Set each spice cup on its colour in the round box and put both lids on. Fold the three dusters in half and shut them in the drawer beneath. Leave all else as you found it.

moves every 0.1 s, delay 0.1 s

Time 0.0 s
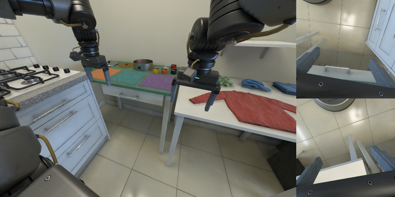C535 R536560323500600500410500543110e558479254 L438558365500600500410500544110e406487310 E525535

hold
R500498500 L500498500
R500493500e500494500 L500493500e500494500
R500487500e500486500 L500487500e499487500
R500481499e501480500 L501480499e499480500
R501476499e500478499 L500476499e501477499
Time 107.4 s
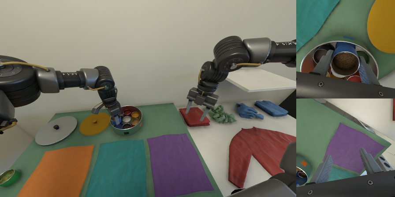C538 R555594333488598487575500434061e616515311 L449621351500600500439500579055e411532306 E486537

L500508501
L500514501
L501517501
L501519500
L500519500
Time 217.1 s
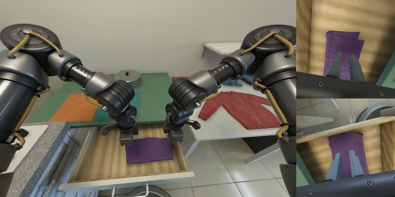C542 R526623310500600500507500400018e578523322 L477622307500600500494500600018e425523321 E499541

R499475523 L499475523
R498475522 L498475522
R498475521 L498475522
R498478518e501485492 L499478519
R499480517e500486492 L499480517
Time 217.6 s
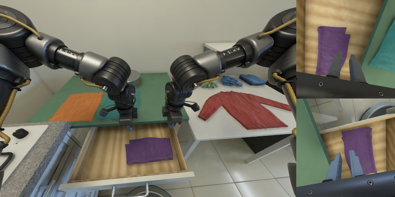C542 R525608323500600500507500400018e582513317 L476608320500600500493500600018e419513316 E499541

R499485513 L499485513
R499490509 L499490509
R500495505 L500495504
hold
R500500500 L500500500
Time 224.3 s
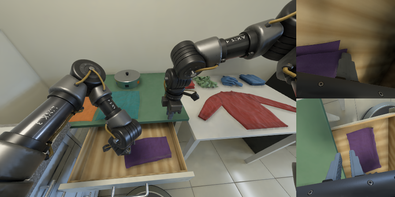C542 R525602328500600500507500400018e581510315 L470650318498590543494457590000e445547327 E499541

L496502497
L496502498
hold
hold
hold
R499500501500501500520 L499496498500500501538
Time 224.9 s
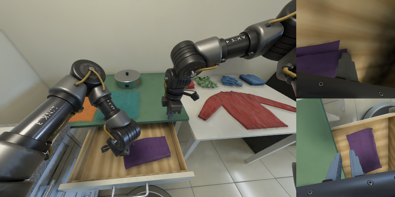C542 R525602328500600500507500400018e581510315 L469650318498591542494457590000e445547327 E499541

R498500503 L499489496
R498500505500502500500 L501479494500500500500e514471493
R497500506500503500500 L501471493e514458490
R496500507500504500500 L501465493498501500500e501453489
R496500508500504500500 L501461493495501500500
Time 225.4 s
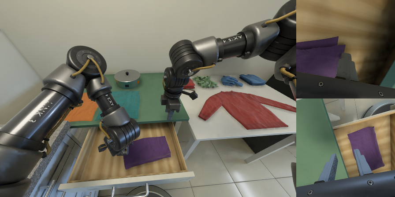C542 R524602331500600500503500400038e580511316 L469640315497591542494458590000e450536324 E499541

R495500509500504500500 L500460495491502500500
R495500509500504500500 L500461499487504500500e440465490
R495500509500505500500 L500463505485506500500e433475489
R495500509500505500500 L500465512485506500500
R495500508500504500500 L501471522488506500500
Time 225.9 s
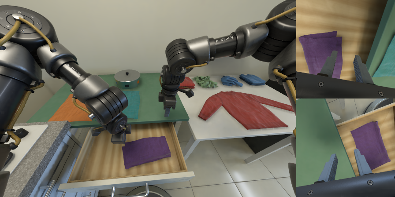C542 R522602335500600500495500400038e578512317 L469620315499597524501476597038e429516318 E499541

R496500509501504500500 L501478531491506500500
R496501509501505500500 L501485537493506500500
R496500509500505500500 L500488540495505500500
R496500509500504500500 L499490540496505501500e500499500
R496500509500504500500 L500489540496505501500e506498501
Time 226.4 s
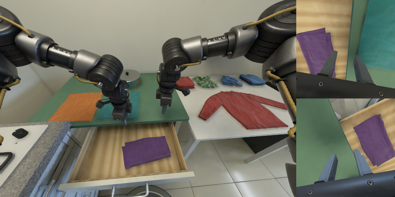C542 R519602340500600500487500401038e574513318 L469610332500600509511491599038e415514315 E499541

R496500508500504500500 L501489540496506501500e511499502
R495500508500504500500 L500489539496505500500e514500503
R495500508500504500500 L499491536497505500500
R496500507500504500500 L500491532497504500500
R497500505 L500494523498503501500
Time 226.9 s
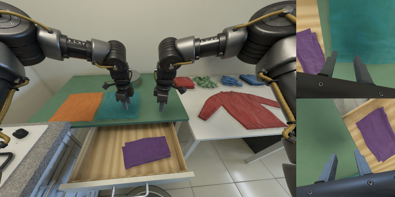C542 R517603344500600500479500402038e571514319 L469605352500600502520498598038e420513316 E499541

R498500504500502500500 L501495516499502501500
L500497508
hold
hold
hold
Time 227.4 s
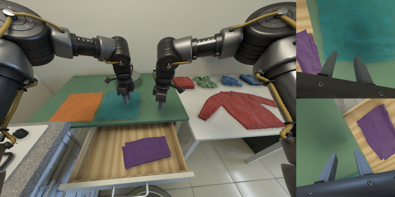C542 R516603346500600500477500403038e569514319 L469603358499600500523500597038e426514317 E499541

B500500501
B500500510
L500500500 B500500526
L498500500 B500500544
R497499500 B500500558
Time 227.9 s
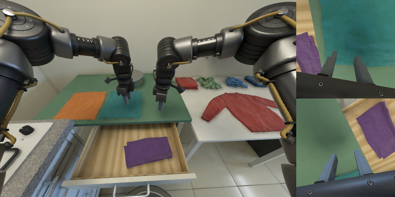C542 R516603346500600500477500403038e570514318 L469603358499600500523500597038e427514318 E499541

B500500564
R498500500 L499500499 B500500563
R500500499 B500500557
R501500499 B500500544
B500500526
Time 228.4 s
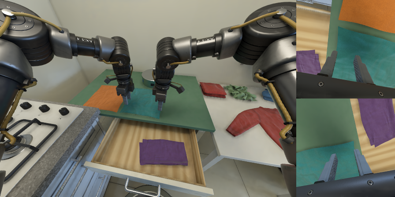C542 R516603346501600499477500403038e569515319 L469603358499600500522500597038e426514317 E499541

R502500500 L502500500
R503500500 L503500500
R503500500
hold
hold
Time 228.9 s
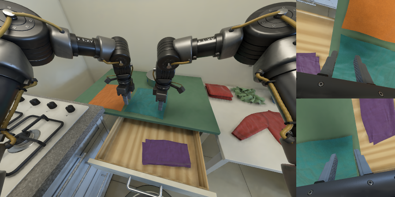C542 R516603346500600500477500403038e569514319 L469603358499600500523500597038e425514317 E499541

R499505501 L499505501
R501511502 L501511503
R502520504 L502519506
R502525506 L501524508500500499500
R501529504 L500528507
